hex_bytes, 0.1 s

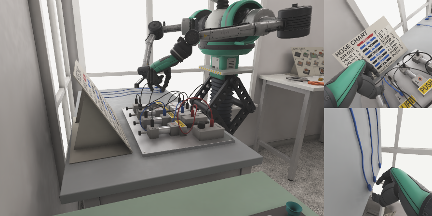R -8 330 1442, 72 65 26, -33 -1 94, 14, tips 15 27 124, 15 68 126, 7 44 74, -10 40 66, -22 39 59. L -17 190 821, -9 99 13, 99 7 12, 15, tips 15 -26 124, 15 -68 125, 6 -44 74, -10 -40 66, -21 -39 59. Base. Camera 365, 0 31 95, 100 0 0

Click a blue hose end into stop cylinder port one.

83D7FE838800800800DAD800800800800800800800800800800800800800800800800800800800800800D99800800800800800800800800800800800800800800800800800800
